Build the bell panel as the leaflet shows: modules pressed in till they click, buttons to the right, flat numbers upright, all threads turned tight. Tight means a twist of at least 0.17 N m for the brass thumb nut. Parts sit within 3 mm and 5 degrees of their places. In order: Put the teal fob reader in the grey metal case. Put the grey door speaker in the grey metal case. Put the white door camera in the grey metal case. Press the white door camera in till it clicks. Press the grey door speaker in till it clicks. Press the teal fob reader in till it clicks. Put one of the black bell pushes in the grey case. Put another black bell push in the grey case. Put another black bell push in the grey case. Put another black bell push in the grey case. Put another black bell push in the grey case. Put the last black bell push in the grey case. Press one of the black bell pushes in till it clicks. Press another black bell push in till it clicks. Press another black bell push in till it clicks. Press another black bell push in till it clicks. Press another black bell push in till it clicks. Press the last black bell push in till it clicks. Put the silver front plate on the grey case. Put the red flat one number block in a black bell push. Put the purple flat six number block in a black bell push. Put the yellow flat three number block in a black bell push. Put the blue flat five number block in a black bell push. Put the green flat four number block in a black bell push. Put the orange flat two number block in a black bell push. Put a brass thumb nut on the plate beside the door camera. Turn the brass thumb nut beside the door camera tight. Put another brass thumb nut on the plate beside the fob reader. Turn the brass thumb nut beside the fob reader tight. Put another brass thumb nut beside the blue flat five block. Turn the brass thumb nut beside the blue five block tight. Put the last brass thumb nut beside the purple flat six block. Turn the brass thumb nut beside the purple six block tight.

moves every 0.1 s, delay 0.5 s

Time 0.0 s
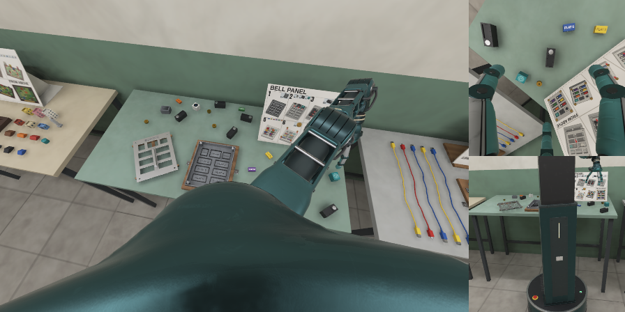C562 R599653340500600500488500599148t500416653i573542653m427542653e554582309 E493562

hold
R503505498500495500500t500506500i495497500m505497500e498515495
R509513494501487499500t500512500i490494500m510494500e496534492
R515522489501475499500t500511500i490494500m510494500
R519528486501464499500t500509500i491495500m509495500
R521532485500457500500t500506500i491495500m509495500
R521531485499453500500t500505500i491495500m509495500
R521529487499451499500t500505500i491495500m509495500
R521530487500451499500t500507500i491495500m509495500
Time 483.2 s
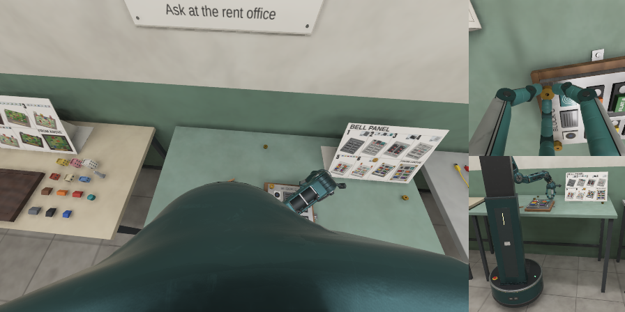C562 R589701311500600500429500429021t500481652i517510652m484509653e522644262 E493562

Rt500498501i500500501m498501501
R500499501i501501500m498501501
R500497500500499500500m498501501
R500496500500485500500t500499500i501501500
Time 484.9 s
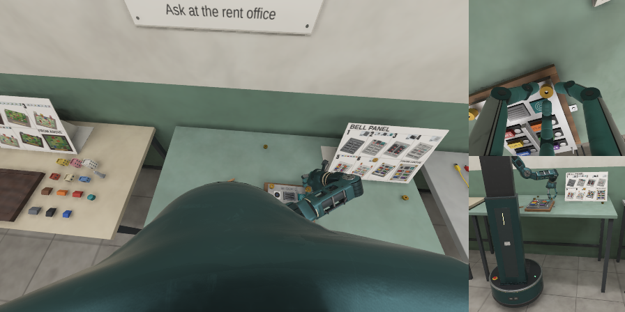C562 R589700310500600500564500423031t500476652i521512652m480512652e542633268 E493562

R499499500499441500500
R500499501499441500500
R500500501500441500500
R500500501500441499500
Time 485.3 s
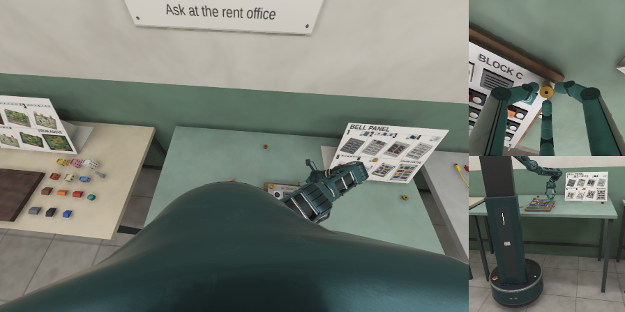C562 R590700311500600500600500498031t500476652i521512652m480512652e553620279 E493562

R499501500500441499500
R499501500500441499500
R499501500500440499500
R499500499500440499500
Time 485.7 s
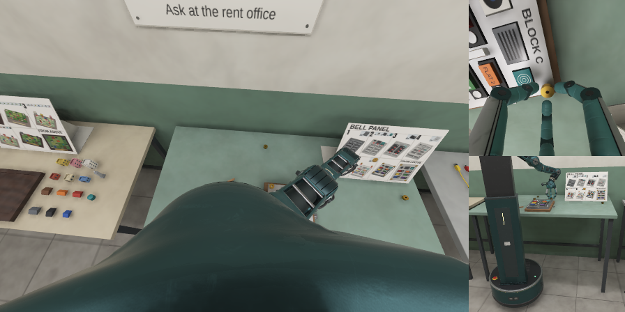C562 R589700311500600500568500573031t500476652i521512652m480512652e553614288 E493562

R500500499500441499500
R500500500501441499500
R499501500501440500500
R499501500501441500500
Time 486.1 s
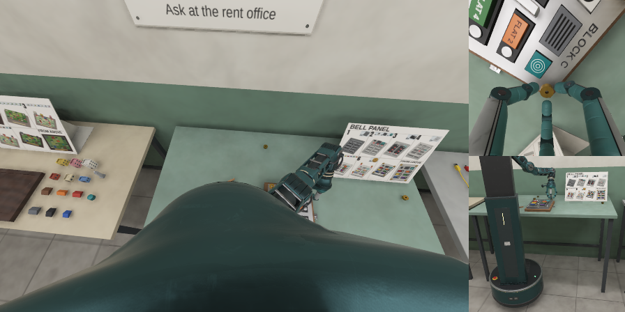C562 R589700311499600500490499600031t500476652i521512652m480512652e541627285 E493562

R500502500501442500500
R500504500501444499500
R501504500501453499500
R501502500501474499500
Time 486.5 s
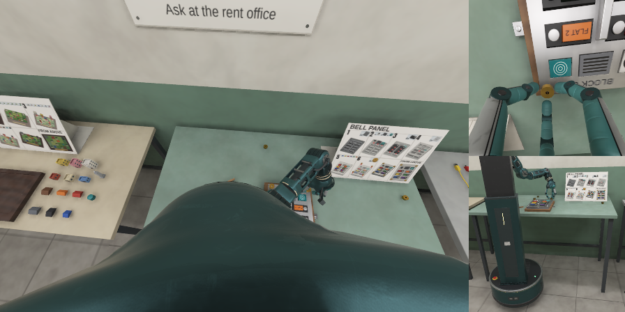C562 R589700311499600500419500558031t500476652i521512652m480512652e528638275 E493562

hold
hold
hold
hold
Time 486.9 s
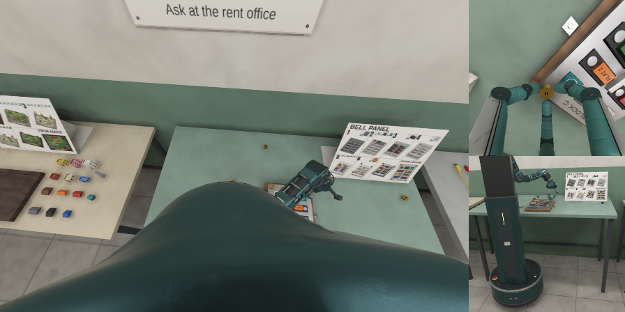C562 R589700311499600499402499479031t500476652i521512652m480512652e521643266 E493562

hold
R499500500
hold
hold
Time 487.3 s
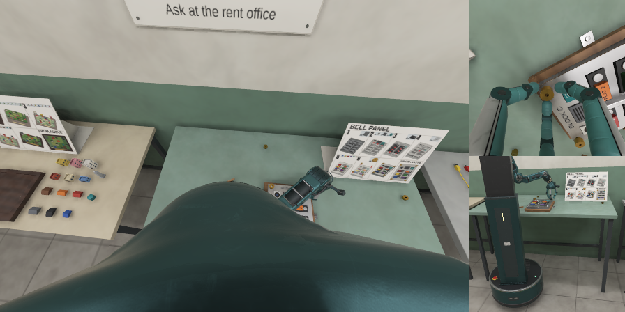C562 R589701311501600500410500457031t500476652i521512652m480512652e521644263 E493562

hold
Rt500504500i497498500m503498500
Ri496498500
Rt500504500m504498500
Rt500504500i496498500m504498500
Rt500504500i496498500m504498500
Rt500499500i499500500m501500500
Rt500509495i488493493m512493493
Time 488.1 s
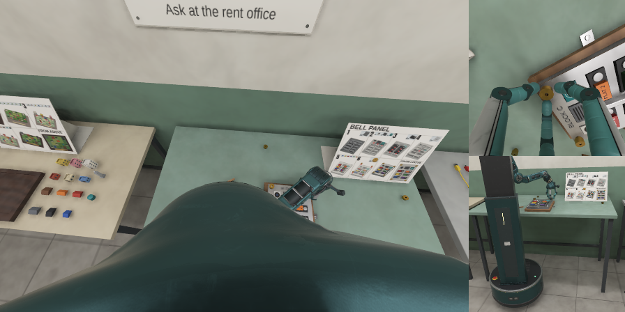C562 R589701311500600500409500458028t500478652i519511652m481511652e520644263 E493562

Rt500521488i474485482m526485482
Rt500531481i464479469m536479469
hold
Rt500529481i466480471m534480471
hold
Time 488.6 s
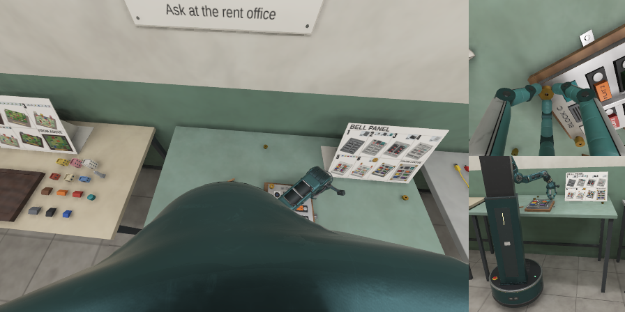C562 R589701311500600500409500458022t500481652i516509653m484509653e520644263 E493562

R500500500500508500500
R500500500500527501500
R500500500500545501500
R500500500500555500500
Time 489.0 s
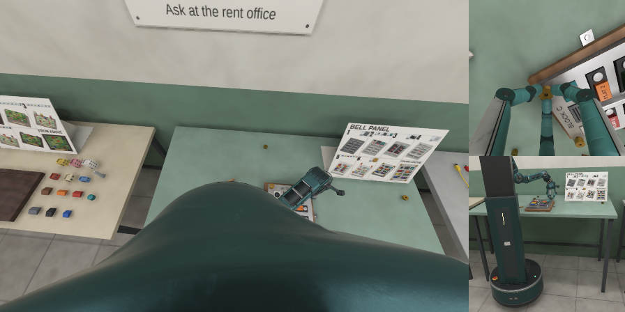C562 R589701311500600500409500458017t500482651i514508651m486508651e520644263 E493562

R500500500499559499500
R500500500499559500500
R500499500500559500500
R500499500500560500500
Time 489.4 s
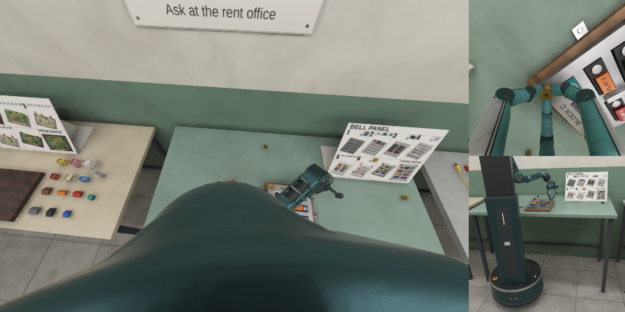C562 R589701311499600500402499481017t500483651i514508651m486508651e521643265 E493562

R500499500499560500500
R500499500499559501500
R500499499500558501500
R500499499500559500500i467480472m533479471
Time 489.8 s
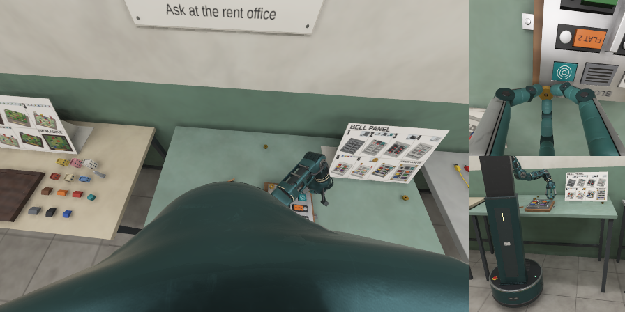C562 R589701311500600500420500559017t500483651i514508651m486508651e527639274 E493562

R500499499500560500500
R500499499500559500500i467480472m533479471
R499499498501559500500i467480472m533479471
R499499498500559500500i467480472m533479471
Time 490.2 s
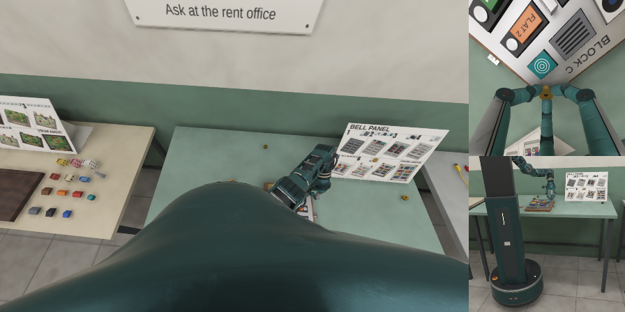C562 R589701311500600500491500600017t500483651i514508651m486508651e538628284 E493562

R499499499500559501500i467480472m533479471
R499500499500560501500i467480472m533479472
R499500499501559500500i467480472m533479471
R499500499501559499500i467480472m533479471
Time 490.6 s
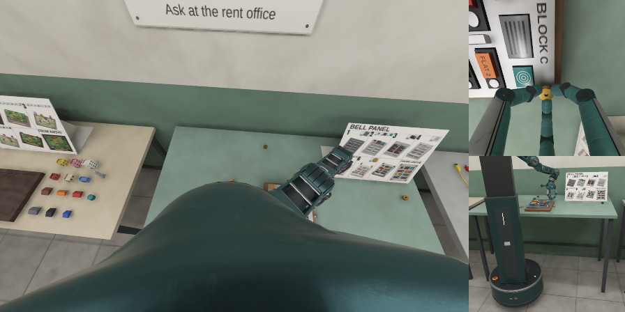C562 R589701311501600500569499572017t500483651i514508651m486508651e552614289 E493562

R499500499501559499500i467480472m533479471
R499500499501560499500i467480472m533479471
R499500500500559499500i467480472m533479472
R498500500500560499500i467480472m533479471
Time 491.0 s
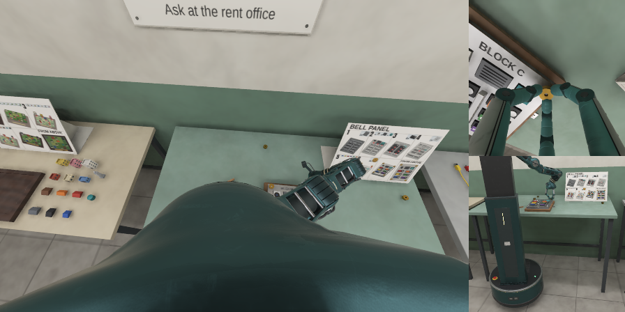C562 R589701311500600499600500496017t500483651i514508651m486508651e554617281 E493562

R498500500500560499500i467479472m533479471
R498500500500560498500i467479472m533479471
R499500500500559498500i467479472m533479471
R499500500500557498500i467479472m533479471
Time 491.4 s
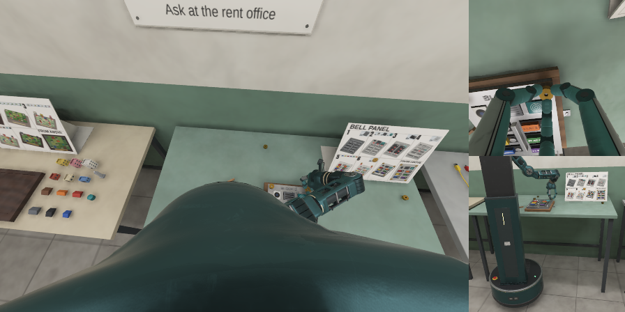C562 R589701310499600499563500422017t500483651i514508651m486508651e544632269 E493562

R499500501500553498500i468479472m533479471
R500500501500535498500i468479472m532479471
R500499501500514498500i468479472m532479472
Ri468479472m532478472
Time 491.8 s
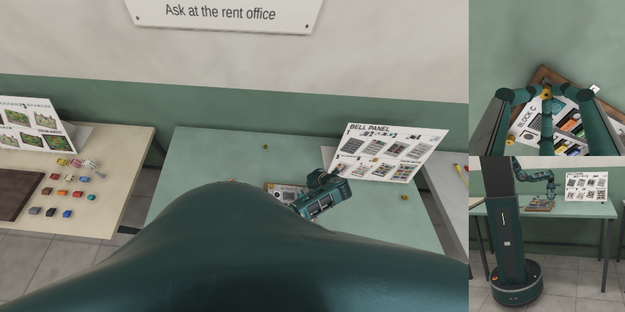C562 R589701311499600499483499401017t500483651i514508651m486508651e530640263 E493562

Ri468479472m532478472
R500499501500500499500t500524486i473482479m527482479
Rt500510496i489492494m511492494
Rt500499500i500500501m500500501
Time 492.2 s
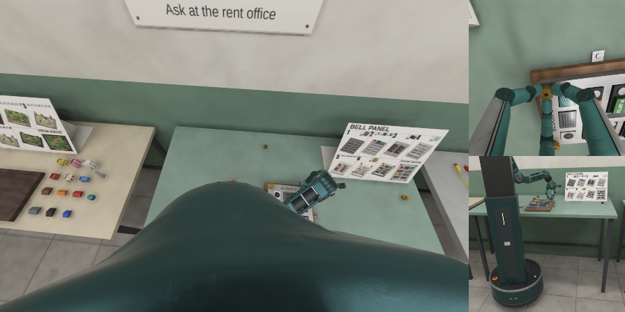C562 R589702311499600500430499429017t500483651i514508651m486508651e522644262 E493562

Rt500499500i501500500m499500500
Rt500499499i501500499m499501499
Rt500498499i501500499m499501499
Ri501501499m498501499
hold
R500499499
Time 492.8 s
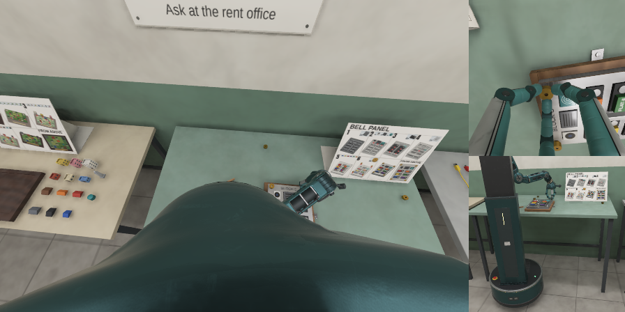C562 R589701311499600500429500429019t500481652i515509652m485509652e522644262 E493562

R500498499t500501500
R500497500500498500500
R500497500500481500500t500499501i502501501m498501501
R500497500500460500500t500498501
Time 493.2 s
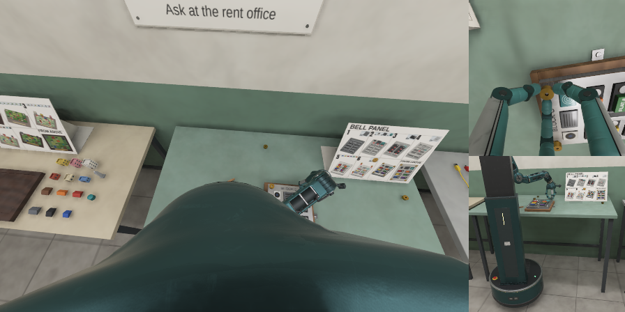C562 R589701311500600500429500429025t500479651i518510651m483510651e522644262 E493562

R500498499500447500500t500498501i502501501m498501501
R501499500500442500500t500498501i502501501
R501500500500441500500m499501501
R501500500501441501500
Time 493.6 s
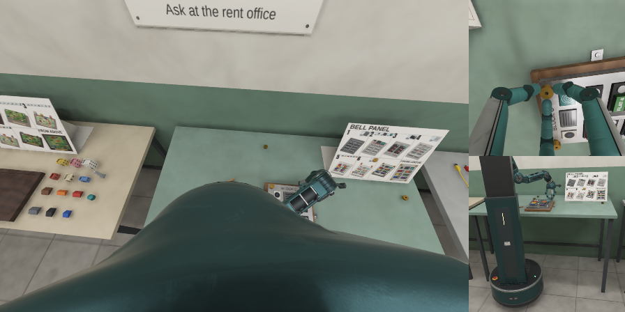C562 R589700311500600500432500427025t500479651i518510651m482510651e522644262 E493562

R501499500500441501500t500499500
R501499500500441501500
R500499501500440501500
R500500500500441501500
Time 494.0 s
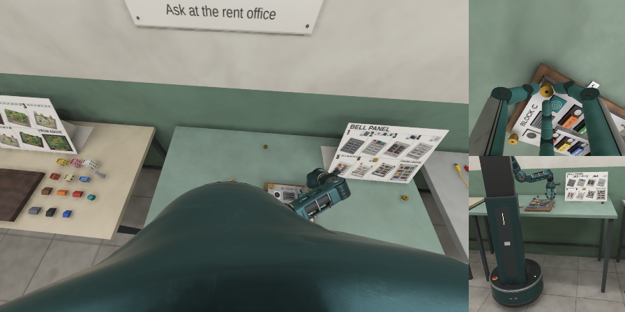C562 R589700311500600499500499400030t500477652i520512652m480511652e528641263 E493562

R500500500500441500500
R500499500500441500500
R499499500499441500500
R499499501499441500500
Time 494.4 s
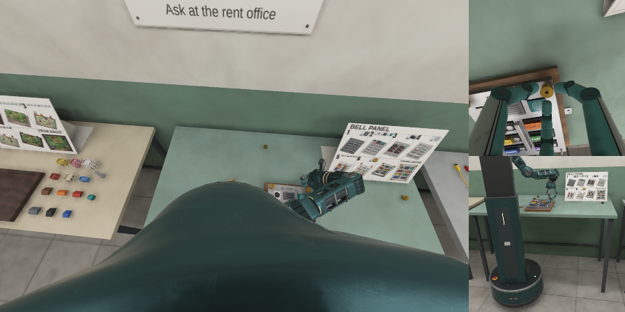C562 R589700311500600500575500434031t500476652i521512653m479512653e542633269 E493562

R500499501499440500500
R500499501500441500500
R500500500500441500500
R499501500500441499500
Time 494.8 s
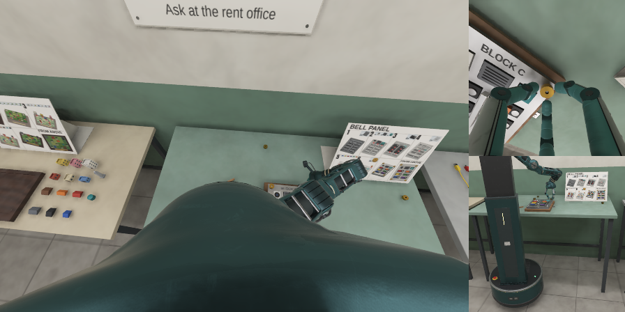C562 R589700310500600501599500512031t500476652i521512653m479512653e553621279 E493562

R499500500500441499500
R499500500500441499500
R500500500500441499500
R500501500500440499500
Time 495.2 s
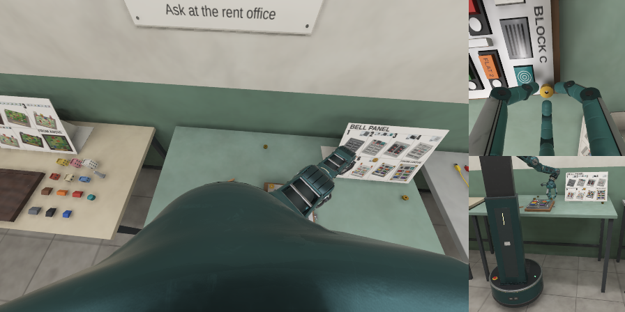C562 R589700311499600501556500583031t500476652i521512653m479512653e553615287 E493562

R499501500500441499500
R499501500500441499500
R499500500501440500500
R500500499501440500500
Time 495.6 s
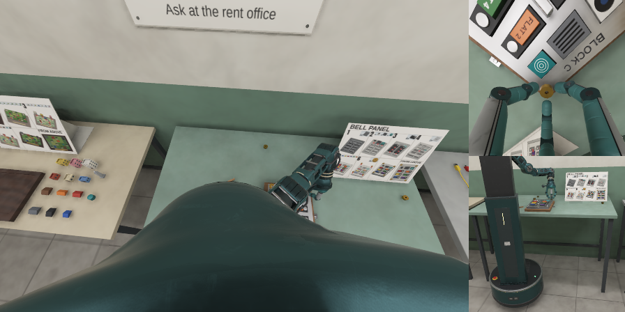C562 R589700311499600500475499597031t500476652i521512653m479512653e540628284 E493562

R500502499501442499500
R500505500501445500500
R501504500501458500500
R501502500502478499500
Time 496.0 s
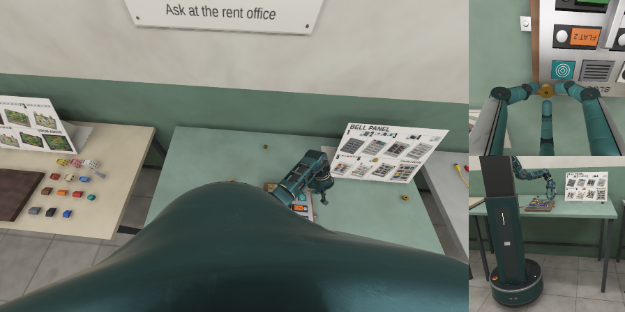C562 R589700311499600499411500546031t500476652i521512653m479512653e527638275 E493562

hold
hold
hold
Rt500505500i496497500m505497500
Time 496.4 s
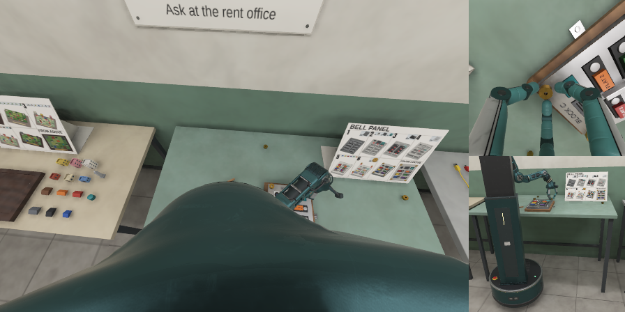C562 R589701311499600499405499467031t500476652i521512653m479512653e521643265 E493562

hold
Rt500505500i495497500m505497500
R500501500500504501500t500505500i495497500m505497500
R499501500499521501500t500499500i495497500m501500500
R499501500499541500500t500506497i492495496m509495495
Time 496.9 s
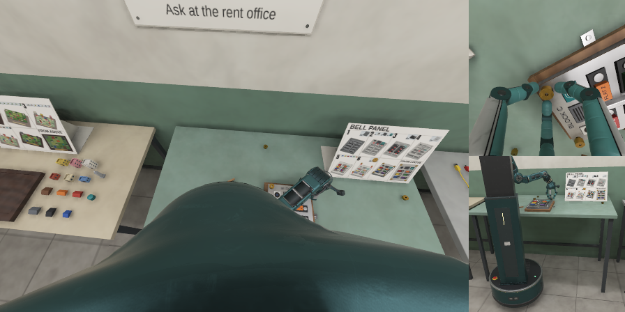C562 R589701311501600500410501457031t500476652i521512653m479512653e520644263 E493562

R500501500500554500500t500519490i478487485m523487485
R500500501500558500500t500530482i467481472m534480472
R501499501499559500500t500532480i465480469m537478468
R501499501499559499500t500530481i466480470
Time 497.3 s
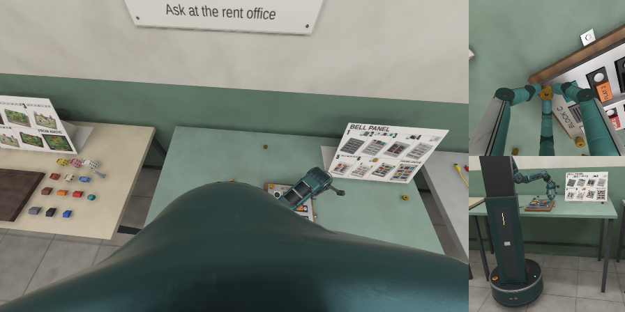C562 R589701311500600501409500459021t500481653i516509653m484509653e520644263 E493562

R501498501499559499500m537478468
R501498501499559500500
R501498501500560501500m537478468
R501498500500560501500
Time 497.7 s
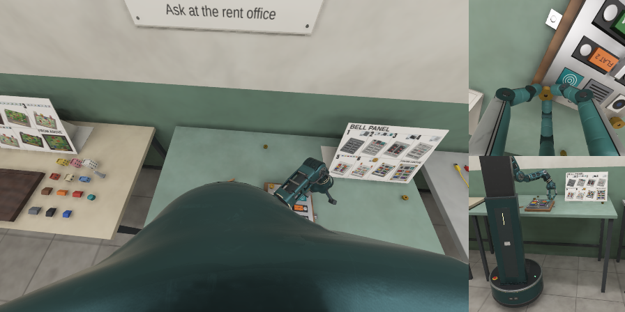C562 R589702310499600501403499526017t500482652i513508652m485509652e524641270 E493562

R501498500500559501500
R501498500500559501500
R501498499500560501500
R501498499501560500500
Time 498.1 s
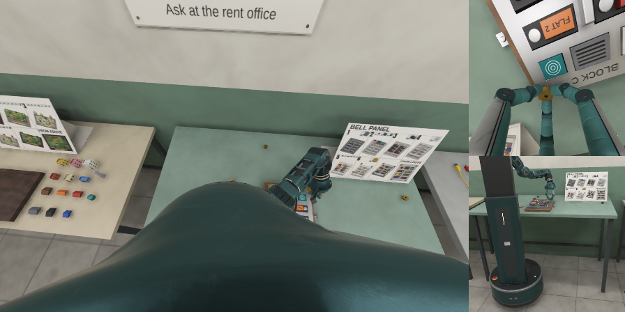C562 R589702311500600501455500589017t500483651i513508651m485509652e534633281 E493562

R501498499501560500500
R501498498501560501500
R500498498501560502500
R500499498501560501500
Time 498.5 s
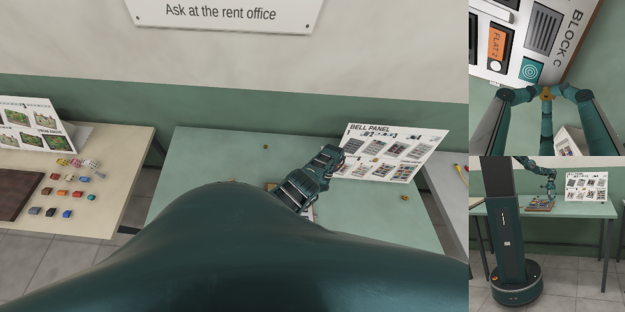C562 R589702311501600500537499593017t500483651i513508651m485509652e548619288 E493562

R500499498501560501500
R499499498501560500500
R499499498501560500500
R498499498501560500500
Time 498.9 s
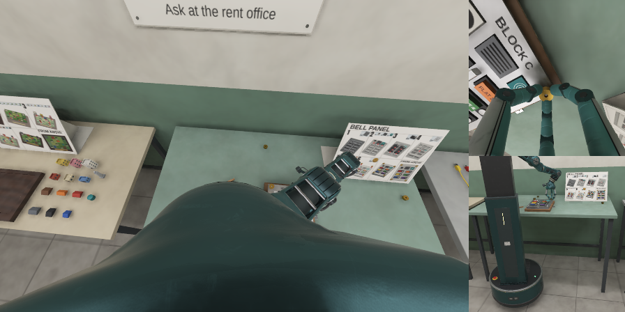C562 R589702311502600500594499534017t500483651i513508651m485509652e555614284 E493562

R498499499501559499500
R498499499501560499500
R498499499501560499500i466481471m537477468
R498499499501560499500m537477468
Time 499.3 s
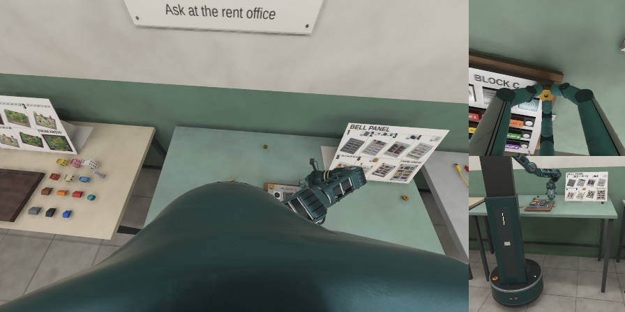C562 R589702311500600499588499452017t500483651i513508651m485509652e548627273 E493562

R498499500501558499500m537477468
R498499500501556498500i466481471m537477468
R498499501501541498500i466481471m537477468
R498499501501520498500i466481471m537477468
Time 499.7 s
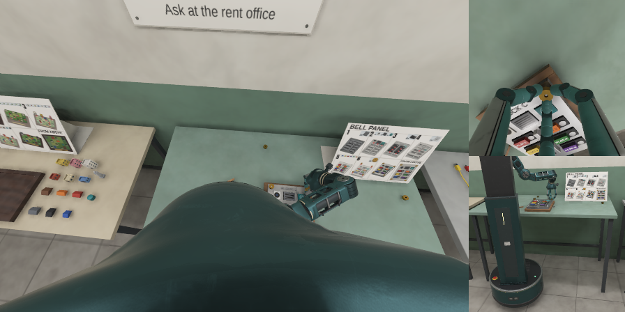C562 R589702310500600498522498402017t500483651i513508651m485509652e534638265 E493562

Ri466481471m537477468
Ri466481471m537477468
Rt499528483i467482473m535478470
R499498501t500514493i482490489m519488488
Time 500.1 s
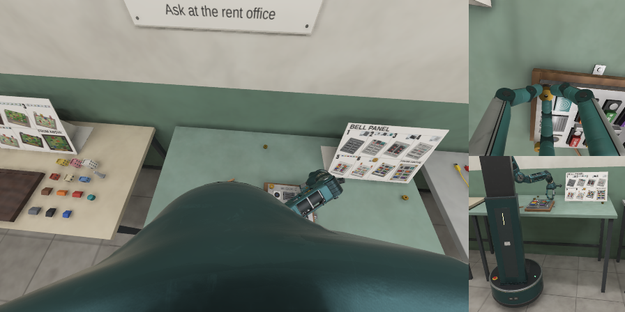C562 R589702310499600499443499418017t500483651i513508651m485509652e523643262 E493562

Rt500499500i499500500m501500500
Ri501500500m499500500
Rt500499500i501500500m499501500
Rt500499499i501500499m499501499
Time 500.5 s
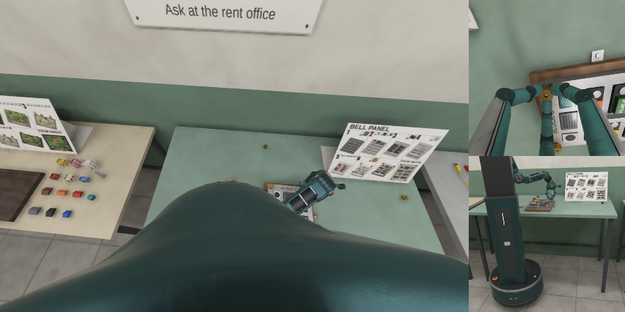C562 R589702310500600500429500429017t500483651i513508651m485509652e521644262 E493562

Rt500498499i502501499m498501499
Rt500497500i502501499m497502500
Rt500498500m498501500
Rt500501500
Rt500501500i501501500m499501500
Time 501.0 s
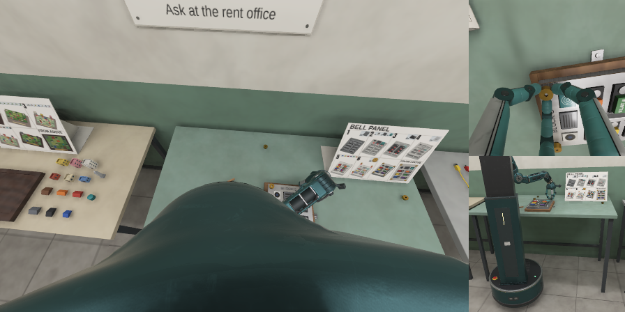C562 R589702311500600500429500429022t500480652i516509653m483510653e521644262 E493562

R500499500t500500501i502501500
R500497500t500498501i503501501
R500496500500487501500
R500497500500466501500
R500498500500450500500t500499500m499500500
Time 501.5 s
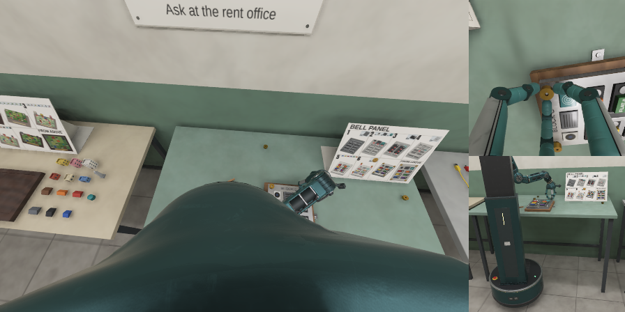C562 R589701311500600500430500429027t500478651i518510652m481511652e521644262 E493562

R501499500500443500500
R501500500500441500500
R502499500501441500500
R501499500501441501500
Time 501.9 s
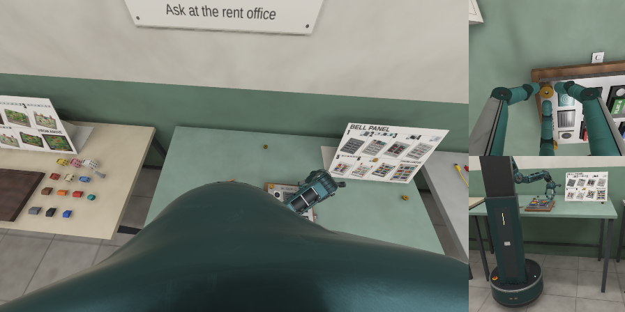C562 R589700311500600500439500421030t500477652i520512652m480512652e522644262 E493562

R501499500500441501500
R500499500500441501500
R500500500500441501500
R500500500500441500500
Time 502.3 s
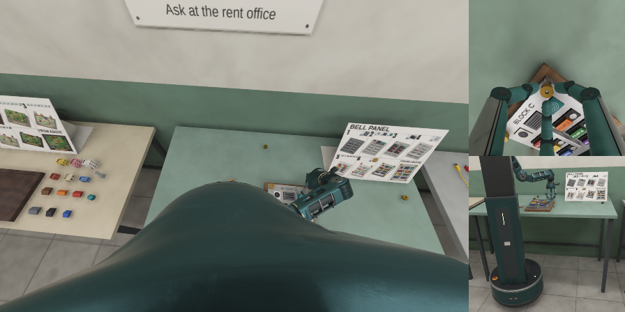C562 R589700311501600499515499401031t500476652i521512652m479512652e531640263 E493562

R500499501499441500500
R500499501499441500500
R500499501499441500500
R499499500500441500500
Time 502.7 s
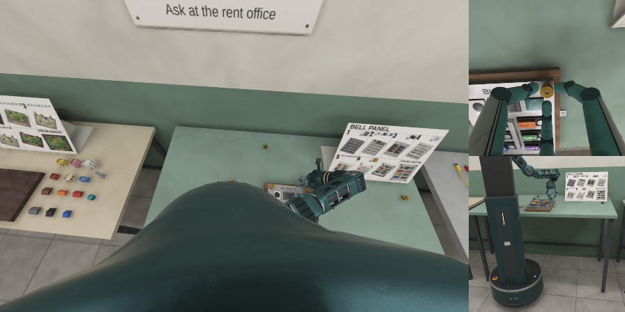C562 R589700311500600500584500446031t500476652i521512652m479512652e544631270 E493562

R500499500500441500500
R499500500500441500500
R499500501500441499500
R499500500500441499500
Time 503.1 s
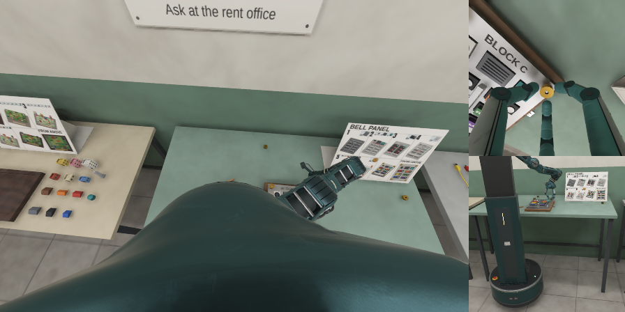C562 R589700311500600500596500527031t500476652i521512652m479512652e554618281 E493562

R500500500500441499500
R500501500500441499500
R499501500500441499500
R499500500500441499500
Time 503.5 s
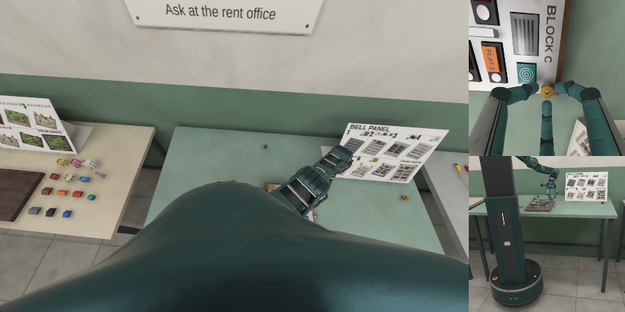C562 R589700311499600501544500590031t500476652i521512652m479512652e551617288 E493562

R499500500500441499500
R499502500500441499500
R500505500501441500500
R500505500501451500500
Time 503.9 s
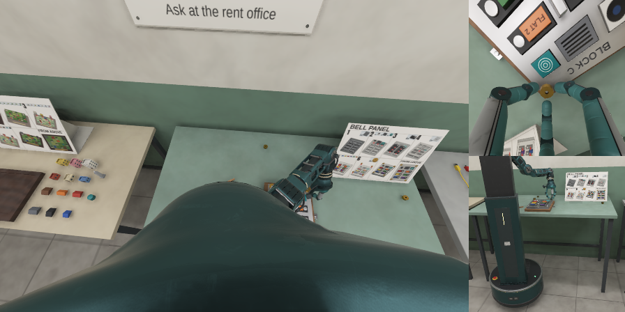C562 R589700311499600501462499592031t500476652i521512652m479512652e537630283 E493562

R501502500501474499500
R500501500501492499500
hold
R500500500
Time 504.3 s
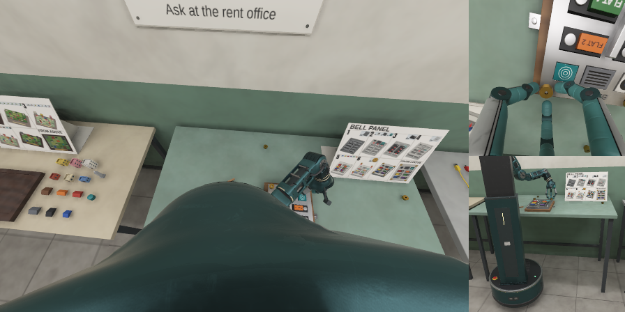C562 R589700311499600499406500533031t500476652i521512652m479512652e526640273 E493562

Rt500505500i496497500m504498500
hold
R500500500t500505500i495497500
Rt500505500i495497500m504498500
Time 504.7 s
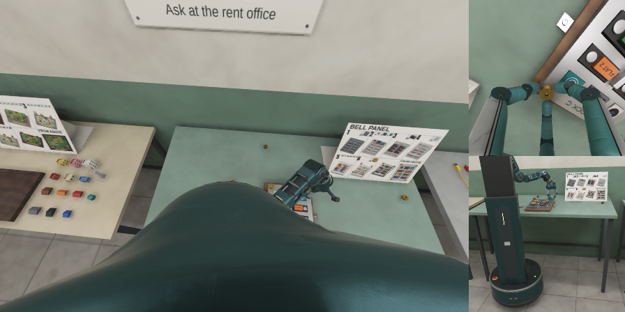C562 R589702311500600500400500499031t500476652i521512652m479512652e522642267 E493562

Rt500499500i495497500m504498500
Rt500501500i498499499m501500500
Rt500512494i485491491m513492492
Rt500525487i472484479m527485481
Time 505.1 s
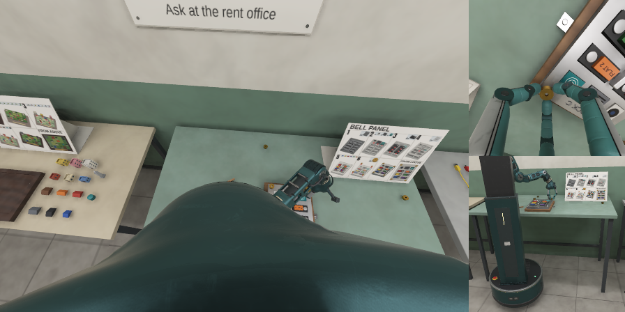C562 R589701311500600500400500499024t500480652i517510653m482510652e522643267 E493562

Rt500532479i463478467m536479469
Rt500528483i467481473m533481474
Rt500529481i464479469m536479470
hold
R499499501500510500500i465480470
